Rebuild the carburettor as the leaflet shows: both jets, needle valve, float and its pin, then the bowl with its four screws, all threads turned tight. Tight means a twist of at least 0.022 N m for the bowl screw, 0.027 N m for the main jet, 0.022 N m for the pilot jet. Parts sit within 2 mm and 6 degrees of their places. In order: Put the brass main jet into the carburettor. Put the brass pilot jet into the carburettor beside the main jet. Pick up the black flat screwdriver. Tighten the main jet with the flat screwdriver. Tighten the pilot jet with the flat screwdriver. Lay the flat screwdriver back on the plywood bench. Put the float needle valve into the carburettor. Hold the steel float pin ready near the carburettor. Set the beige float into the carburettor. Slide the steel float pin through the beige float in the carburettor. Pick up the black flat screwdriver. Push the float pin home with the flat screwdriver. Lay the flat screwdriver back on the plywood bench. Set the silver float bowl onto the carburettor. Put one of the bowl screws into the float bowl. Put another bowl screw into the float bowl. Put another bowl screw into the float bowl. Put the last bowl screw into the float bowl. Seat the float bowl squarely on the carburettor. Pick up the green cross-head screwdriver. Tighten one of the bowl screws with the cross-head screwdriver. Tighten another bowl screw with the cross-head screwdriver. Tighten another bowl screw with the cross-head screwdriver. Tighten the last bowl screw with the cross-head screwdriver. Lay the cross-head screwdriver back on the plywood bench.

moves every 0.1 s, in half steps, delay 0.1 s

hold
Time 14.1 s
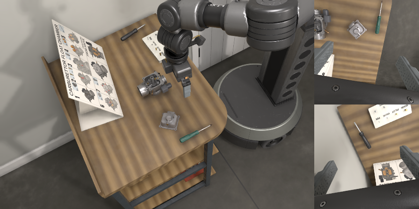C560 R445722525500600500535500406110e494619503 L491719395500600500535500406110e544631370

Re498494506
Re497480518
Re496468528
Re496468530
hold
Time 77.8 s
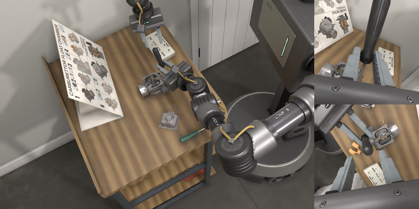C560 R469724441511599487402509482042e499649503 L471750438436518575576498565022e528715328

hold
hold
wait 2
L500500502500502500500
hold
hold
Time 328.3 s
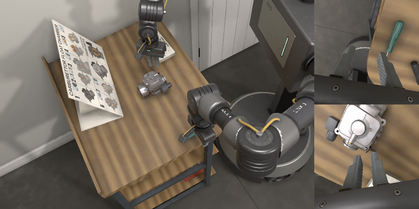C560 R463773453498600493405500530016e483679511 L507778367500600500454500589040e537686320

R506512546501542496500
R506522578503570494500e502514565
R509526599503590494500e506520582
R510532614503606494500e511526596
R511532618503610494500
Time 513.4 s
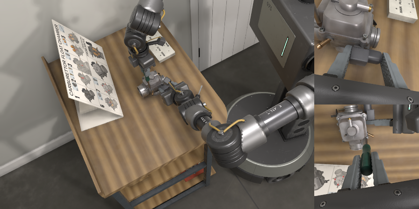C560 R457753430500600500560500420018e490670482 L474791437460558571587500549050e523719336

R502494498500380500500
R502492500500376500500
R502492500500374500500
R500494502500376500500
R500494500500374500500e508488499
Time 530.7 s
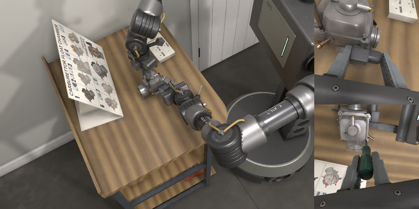C560 R457758430500600500574500433019e488673482 L474791437460558571587500549050e523719337

hold
R500500500500500500507
hold
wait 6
R502502502
hold
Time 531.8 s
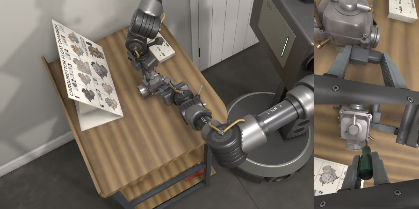C560 R457758430500600500575500434018e488673482 L474791437460558571587500549050e523719336

hold
hold
R500502500500502500490
hold
R500504500
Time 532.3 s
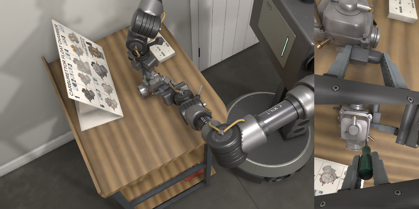C560 R458758430500600500575500434018e488673483 L474791437460558572587500549050e523719337

R500506500500498500500
R500506500500488500500
R500506500500478500500
R498506500500472500500
R498506500500470500500e505492497
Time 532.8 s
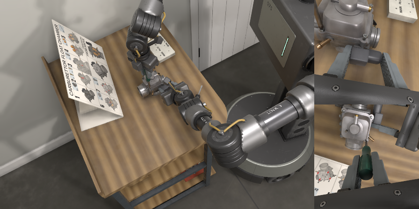C560 R458758430500600500583500444018e488672482 L474791437460558572587500548050e523719337

R500506500500470500500
R500506500500470500500
R500506500500468500500
R500506502500468500500
R500506500500466500500
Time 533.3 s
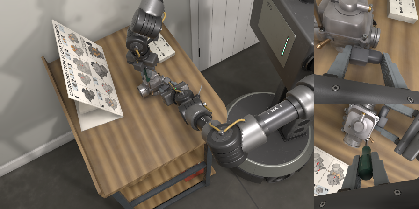C560 R458758430500600500594500466018e489670482 L474791437460558571587500549050e523719337

R500506500500466500500
R500506500500466500500
R500506500500468500500
R500506500500478500500
hold
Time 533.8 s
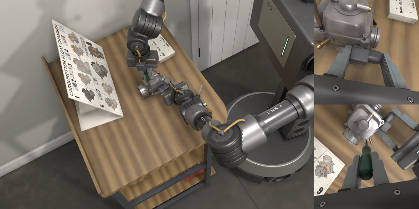C560 R458758430500600500599500489018e490669482 L474791437460558571587500549050e523719337

hold
R500506502500486498500
R500506500500476498500
R500506500500468500500
R500506500500468500500
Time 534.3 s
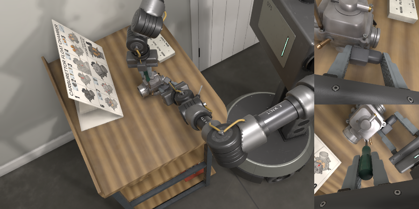C560 R458758430500600500600500502018e490669481 L474791437460558571587500549050e523719337

R500506500500466500500e505492495
R500506500500466500500
R502506500500466500500
R502506500500468500500
R500506500500468498500e496508501
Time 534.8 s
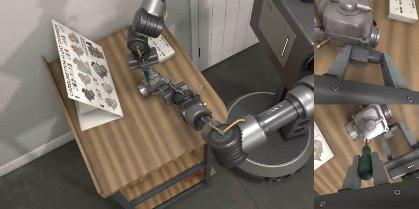C560 R458758430499600500596501528018e492666481 L474791437460558571587500549050e523719337

R500506500500468498500
R502506500500478498500
R502506500
hold
hold
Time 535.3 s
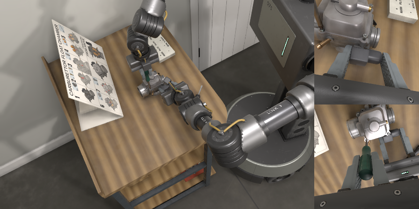C560 R458758430499600500591501541018e491667481 L474791437460558571587500549050e523719337

R500506500500480498500
R500506500500462500500
R500506500500450500500e498506502
R500506500500450500500
R500508500500448498500
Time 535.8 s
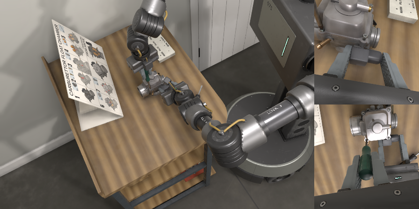C560 R458758430499600500580501560018e491667481 L474791437460558571587500549050e523719337

R500506500500452498500
R502508500500468500500e496506501
R502510500500484500500e491514504
Re491514504
R500512502
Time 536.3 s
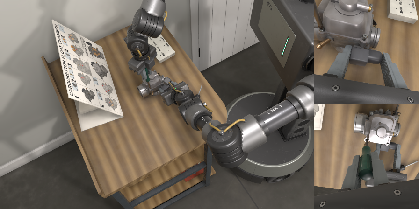C560 R458758430499600500562501579018e491667481 L474791437460558571587500549050e523719337

hold
R500514500
hold
hold
hold
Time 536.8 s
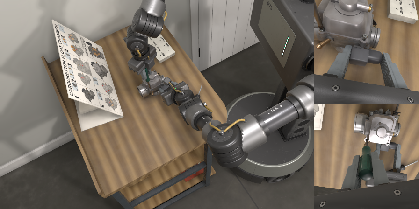C560 R458758430500600500562501578018e491668481 L474791437460557571587500550050e523719337

R500514502500486500500
R500514502500474500500
R500514502500466498500
R500514500502464498500
R500514500502464498500
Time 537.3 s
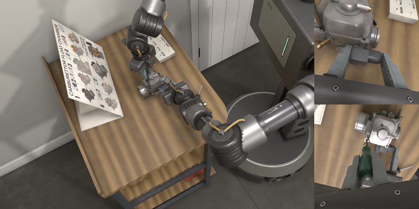C560 R458758430500600499548501588018e491667481 L474791437459558571587500550050e523719337

R502514500500466500500e494512501
R502514502500476500500e491514504
hold
hold
R500514500
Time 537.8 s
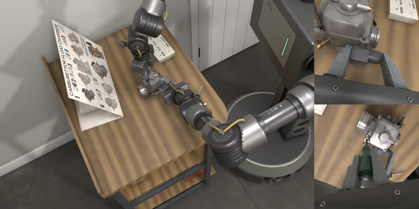C560 R458758430499600499535501594018e491668481 L474791437459557571587500550050e523719337

hold
hold
R500514500500488498500
R500514500500480498500
R500514500500476498500
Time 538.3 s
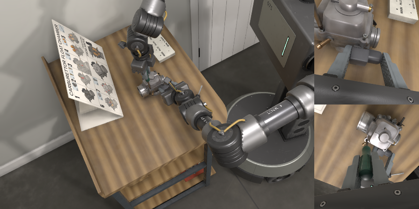C560 R458758430500600499532501595018e491668481 L474791437459557571587500550050e523720337

R502514500500478500500
R502514500500482500500
hold
R500514502
hold
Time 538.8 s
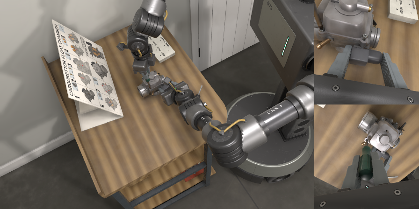C560 R458758430499600499521501598018e491667481 L474791437459557571587500550050e523720337

hold
R500514500502490498500
R500514500502482498500
R500514500502476498500
R502514502500476498500
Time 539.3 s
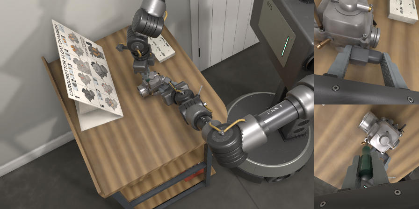C560 R458758430500600500515500599018e492667481 L474791437459557571587500550050e523719337

hold
hold
hold
R500514500502486498500
R500514500502478498500e496510497
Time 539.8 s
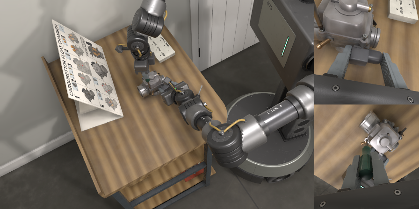C560 R458758430500600499506501600018e492666481 L474791437459557571587500550050e523719337

R502514500502474500500e492516501
R502514502500476500500e489518506
R500514502500482498500
R500514502
hold
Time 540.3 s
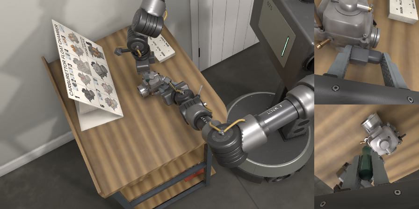C560 R457758430500600499492501600018e491668481 L474791437459557571587500550050e523719337

hold
R502514502500486500500
R502514502500478498500
R500514502500474498500
R500514500502474498500
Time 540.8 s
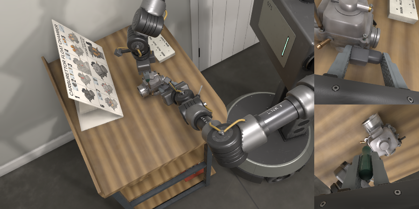C560 R458758430500600499483501599018e491667481 L474791437459557571587500550050e523719337

hold
hold
hold
R500510502
R500508502
R502504502
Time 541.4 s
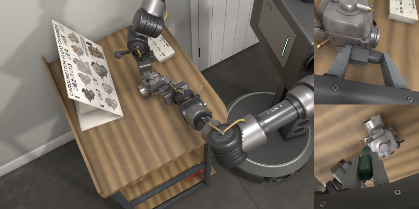C560 R458758430500600499477500597018e491667481 L474791437459558571587500550050e523719337

R502502502500492500500
R502500500500472500500
R500500500502448498500e501502496
R500498500502434498500
R500498500500438500500e498504502
